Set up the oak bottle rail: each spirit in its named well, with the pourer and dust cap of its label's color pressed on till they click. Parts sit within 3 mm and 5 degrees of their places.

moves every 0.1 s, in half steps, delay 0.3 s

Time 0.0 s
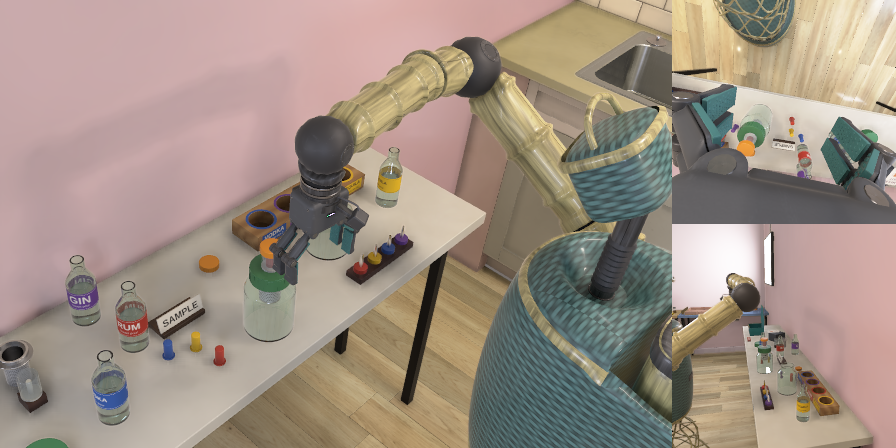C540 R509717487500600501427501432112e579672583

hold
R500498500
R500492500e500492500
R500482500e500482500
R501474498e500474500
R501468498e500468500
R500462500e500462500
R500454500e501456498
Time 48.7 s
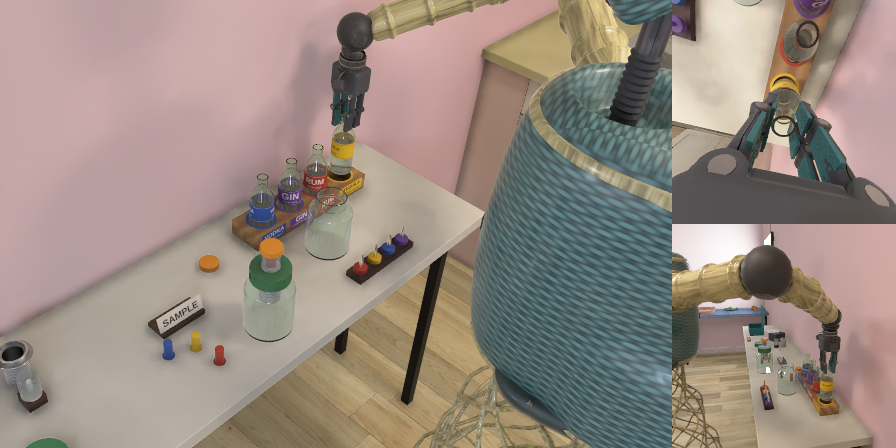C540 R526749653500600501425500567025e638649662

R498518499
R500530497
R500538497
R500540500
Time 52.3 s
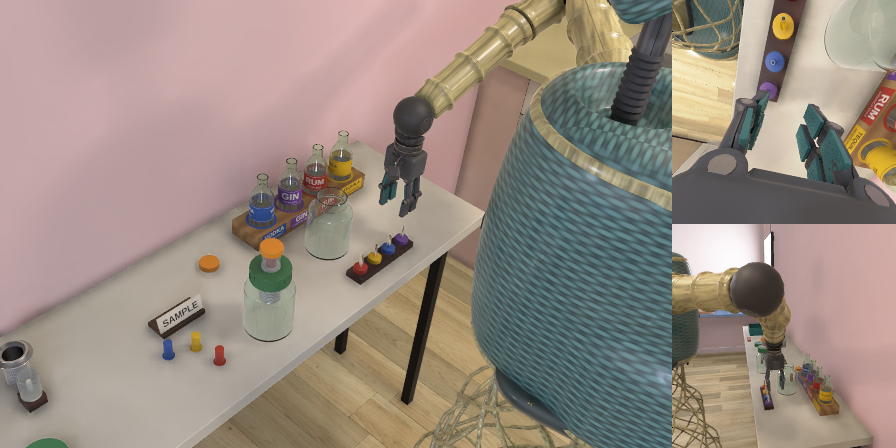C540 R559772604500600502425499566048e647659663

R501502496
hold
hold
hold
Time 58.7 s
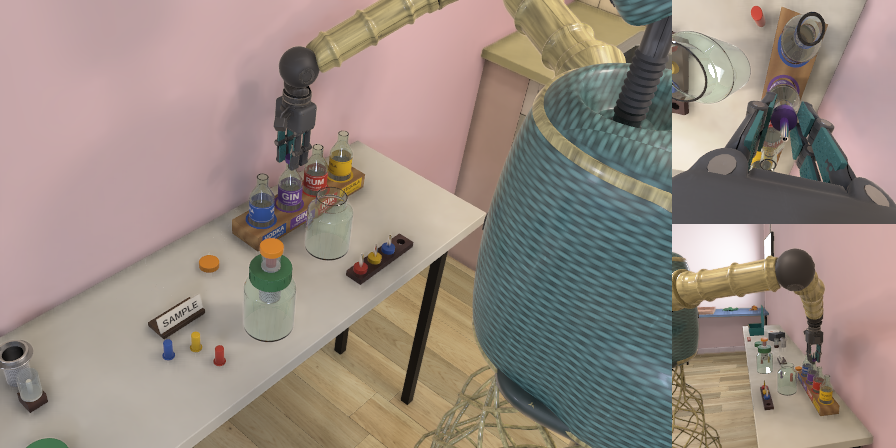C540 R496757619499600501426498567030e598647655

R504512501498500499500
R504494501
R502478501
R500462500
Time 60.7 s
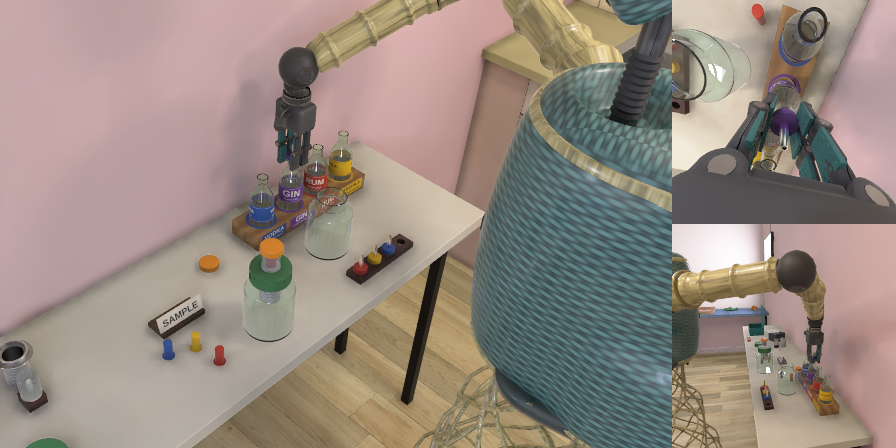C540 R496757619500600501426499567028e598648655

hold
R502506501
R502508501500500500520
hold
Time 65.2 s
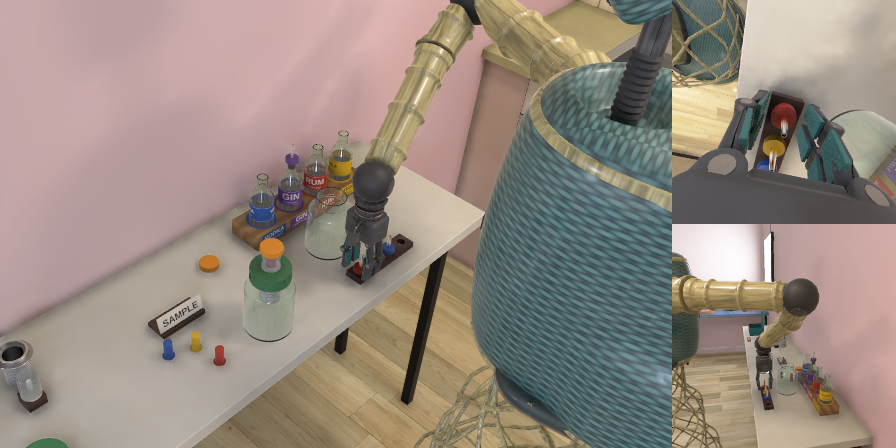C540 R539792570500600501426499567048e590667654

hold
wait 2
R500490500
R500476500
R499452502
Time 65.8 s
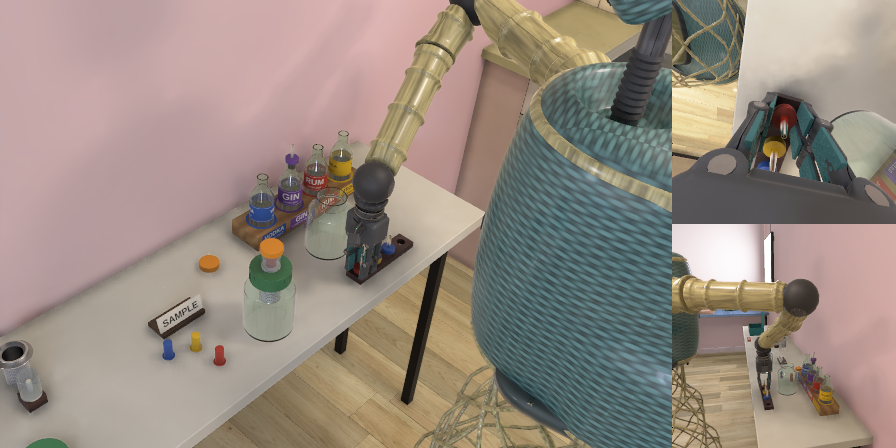C540 R539792570500600501426499567029e590667654

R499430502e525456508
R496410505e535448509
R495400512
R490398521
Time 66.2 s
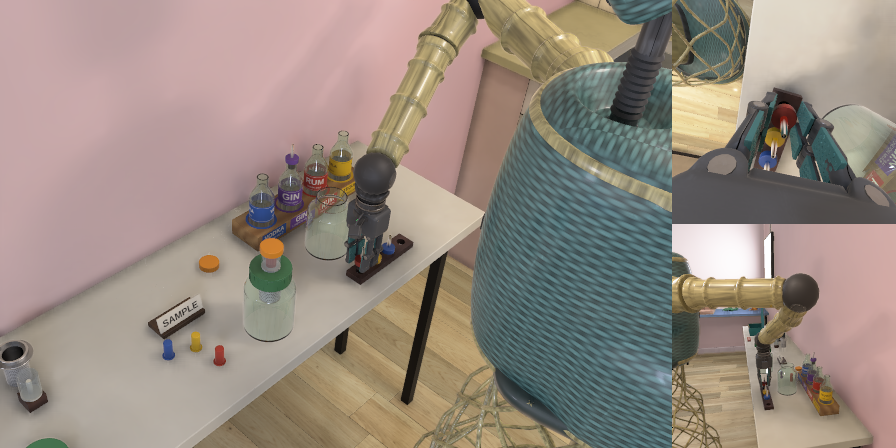C540 R539785570500600501426499567030e592663655

R485400529
R478412547
R470428569e563466510
R462452584
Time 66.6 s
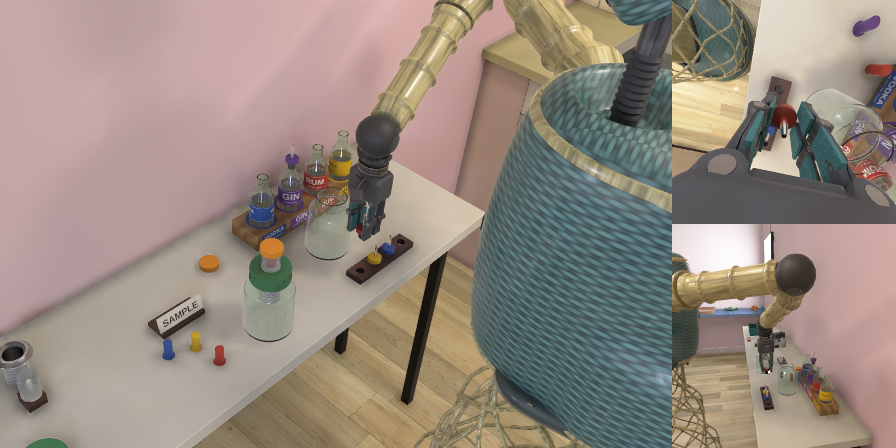C540 R537763574500600501426499567029e601650656

R459470594500500500500
R456482597
R456486597500500500500
R457490595
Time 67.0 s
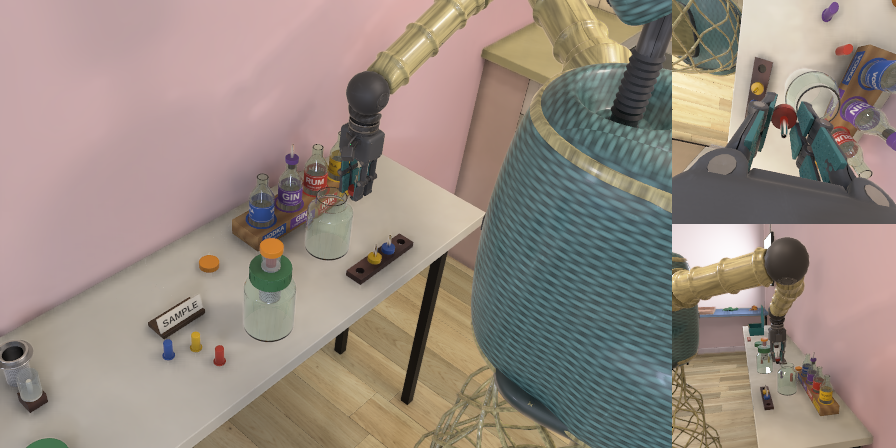C540 R531750589500600500426500567029e613642658

R456490597e515510505
R456490597
R459492594
R462496584
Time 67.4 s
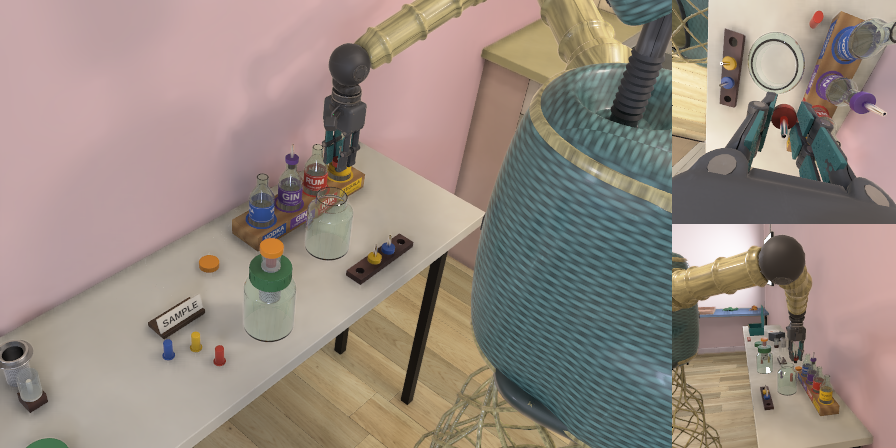C540 R521747611500600500425501567029e620641659

R467502569
R478508547
R488508526500500500500
R494508510
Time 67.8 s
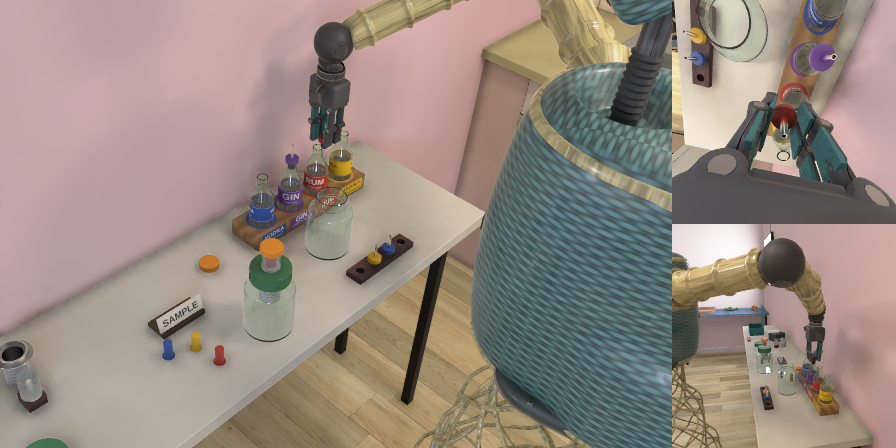C540 R513746630501600499426501567029e621643660

R497506500
hold
hold
hold
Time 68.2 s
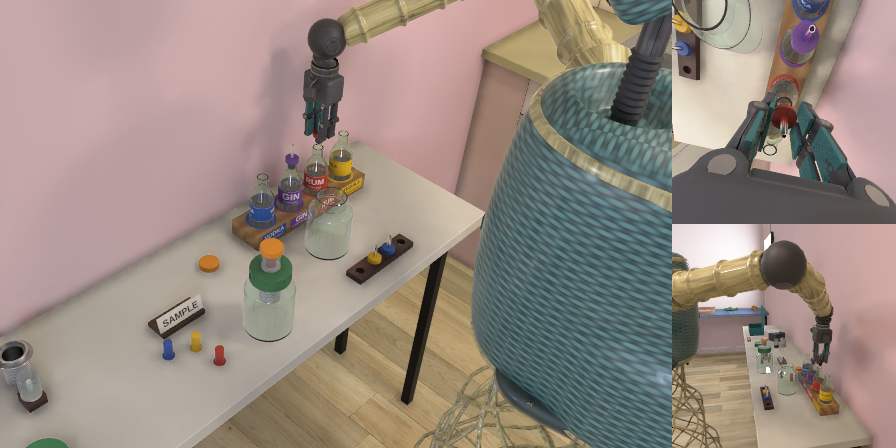C540 R511747636501600499425501567029e619644660

hold
R500500500
R501502498
R501504496
R501512496
R500524497
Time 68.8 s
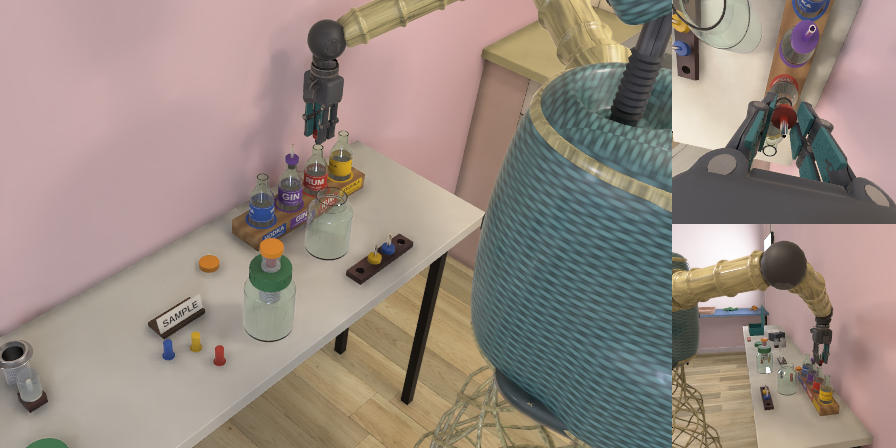C540 R511748636501600499426501567029e619644660

R498534499
R498538499
R501538498
R501536498
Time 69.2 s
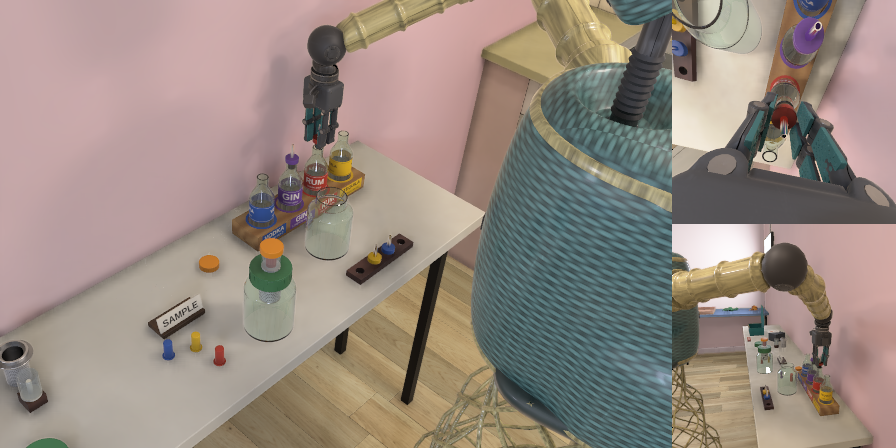C540 R511751635501600499426501567029e618645660

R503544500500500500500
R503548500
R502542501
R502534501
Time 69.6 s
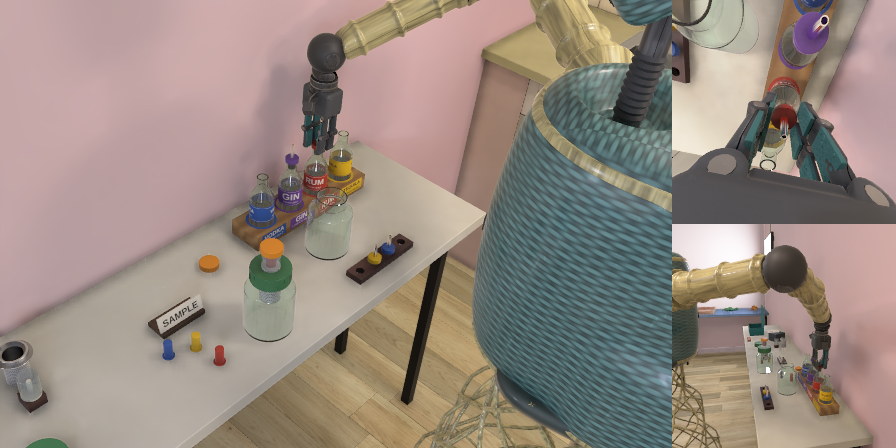C540 R510755635500600500426500567030e616647660

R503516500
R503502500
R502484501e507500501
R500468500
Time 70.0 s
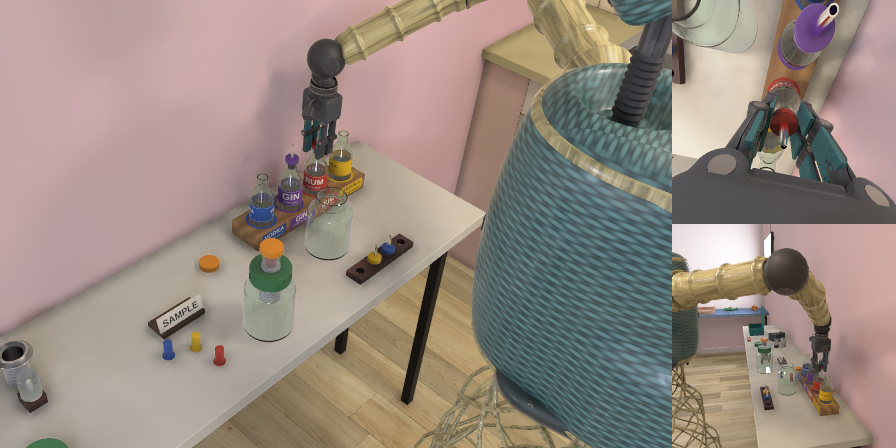C540 R510759635499600500425500567029e616648660

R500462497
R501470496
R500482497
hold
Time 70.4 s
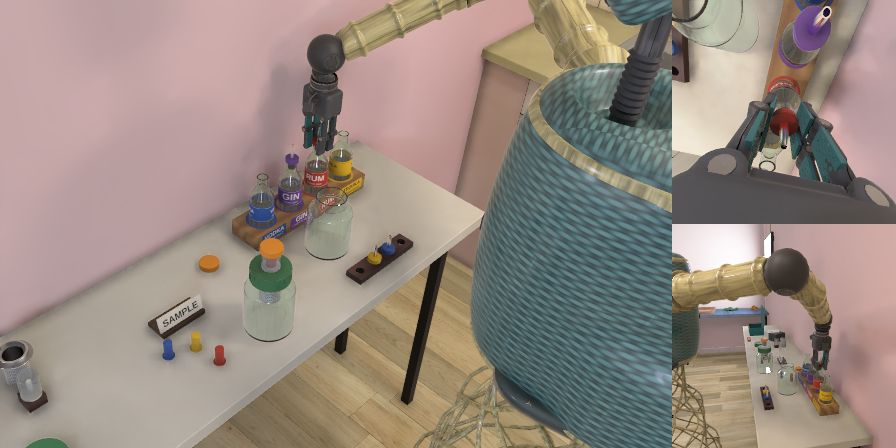C540 R511756636500600499426501567028e617648660

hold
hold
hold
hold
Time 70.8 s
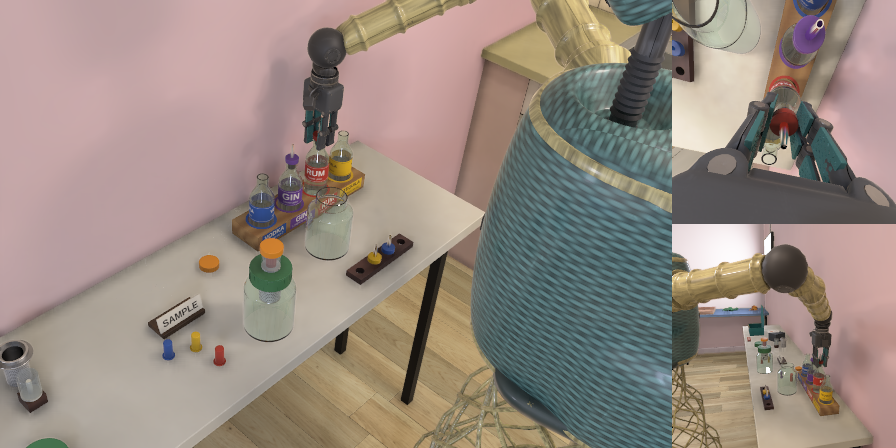C540 R511752636500600500426500567028e618646660

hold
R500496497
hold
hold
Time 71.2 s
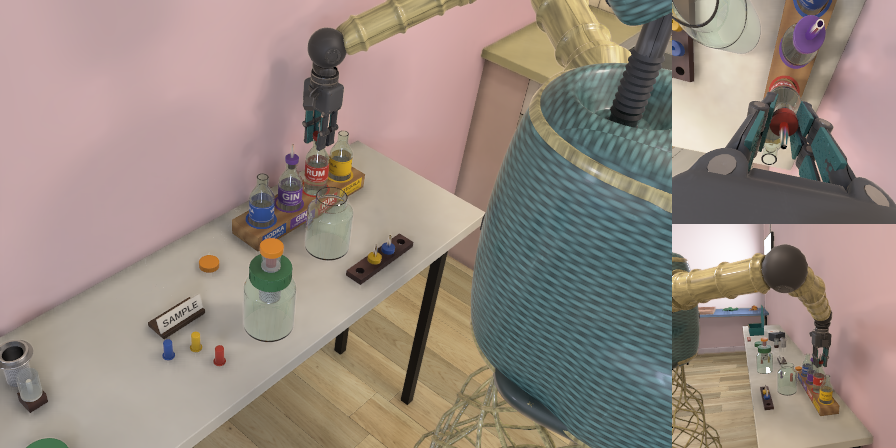C540 R511752635500600500426500567028e618646660

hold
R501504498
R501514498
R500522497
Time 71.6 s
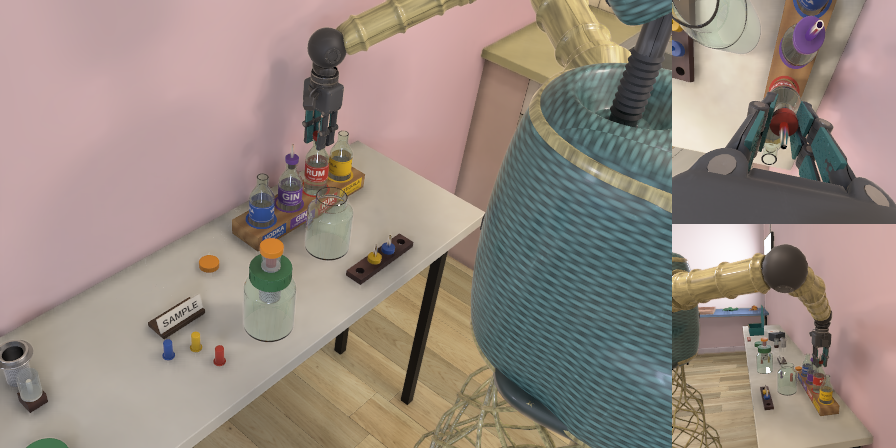C540 R511752635500600500426500567028e618646660

R500526497
R500522497
R501514498
R501506498
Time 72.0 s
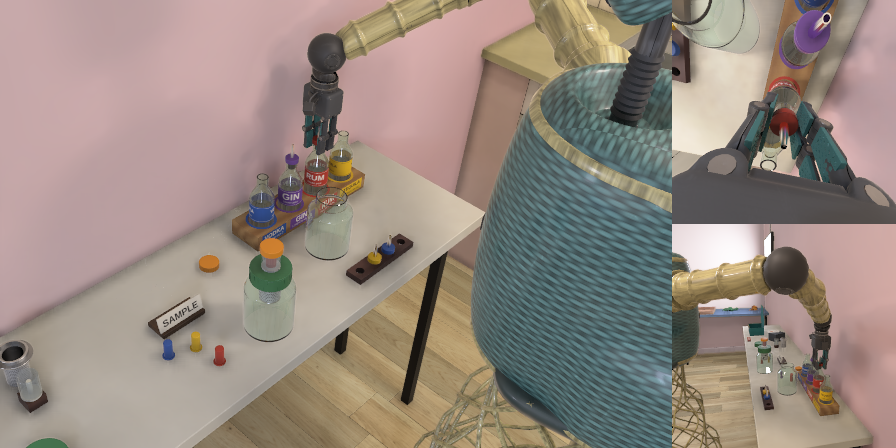C540 R511756635500600500426500567028e617647660

hold
hold
R501504498498500499520
R501502498
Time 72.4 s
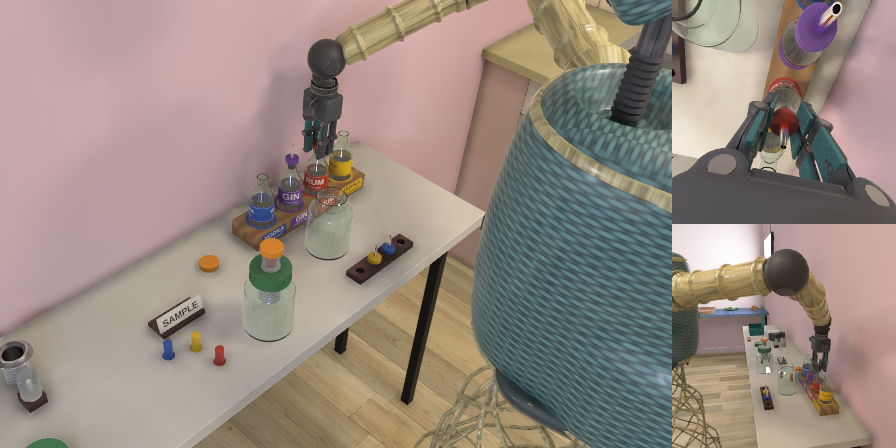C540 R511759635500600500426500567028e616649660

R498498499
R498492499
R500484497
R500472497
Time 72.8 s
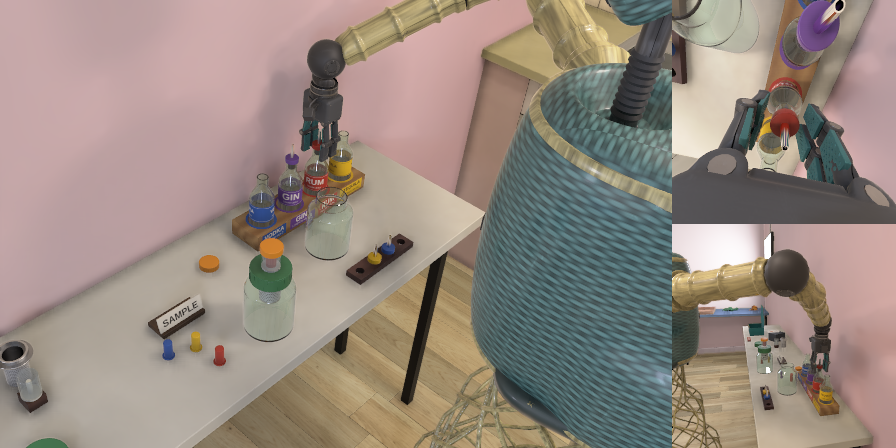C540 R511759635500600499426501567047e616649660

R501448498
R503426497
R508418488
R517426475
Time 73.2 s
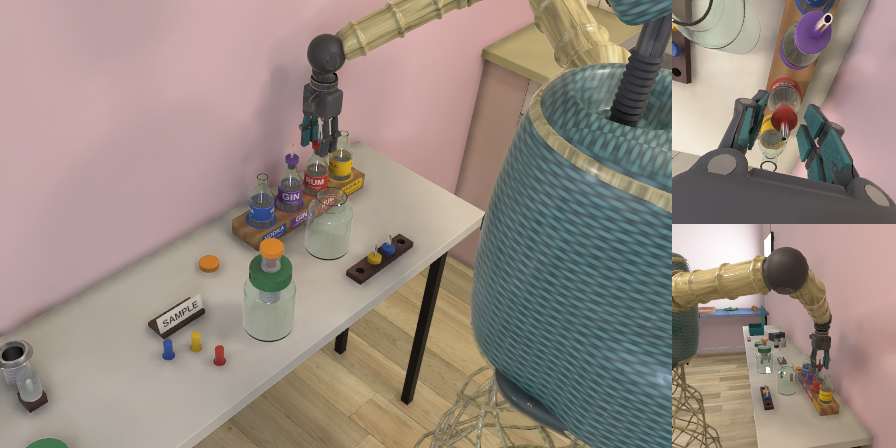C540 R511756635500600499426501567048e617647660

R531454452
R543486432e524496502
R552514418e520506504
R557528412e513508503
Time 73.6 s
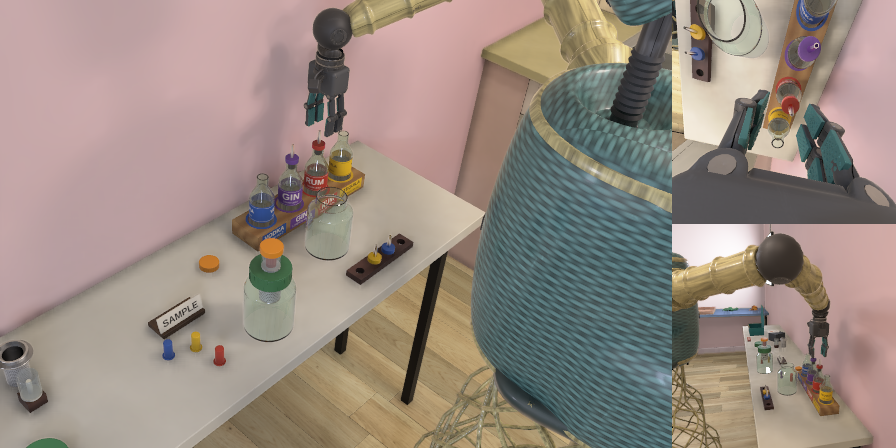C540 R513738631500600499426500567048e622641659

R558534408e506510502
R558536408
R560538409
R559538411
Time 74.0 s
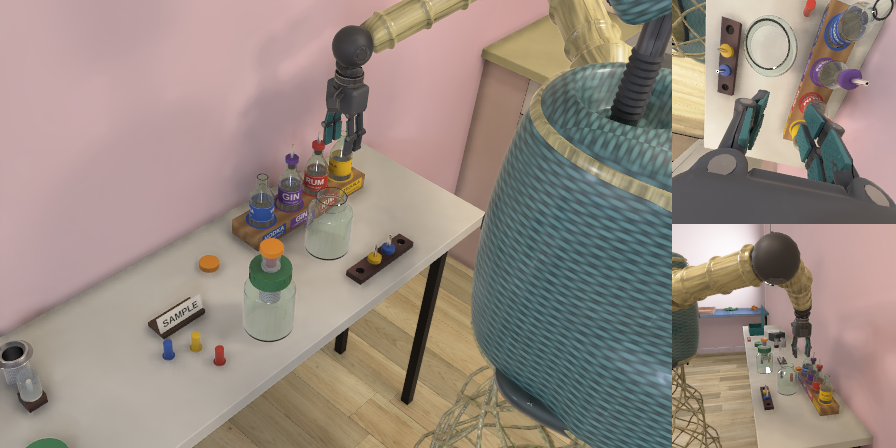C540 R525741613500600500426500567048e627641660

R557540412
R555546415e470522501
R546564429e462536501
R534580445e456546502
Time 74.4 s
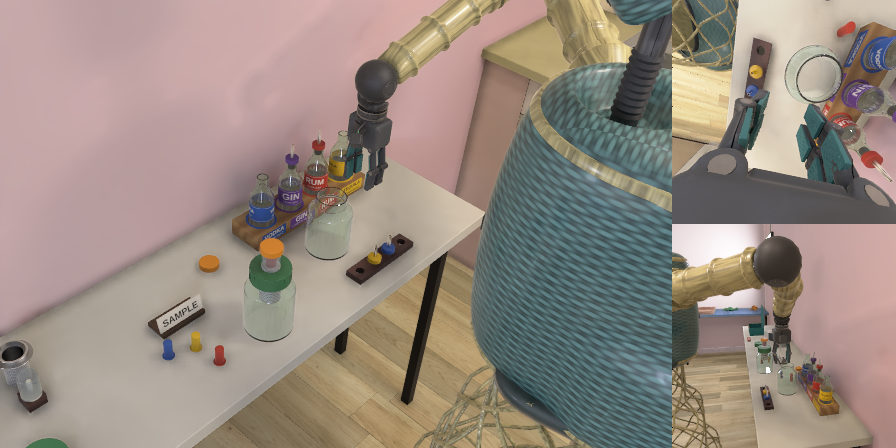C540 R538750594500600500426500567048e625643660

R520586467
R510580485
R504558495
R501536498
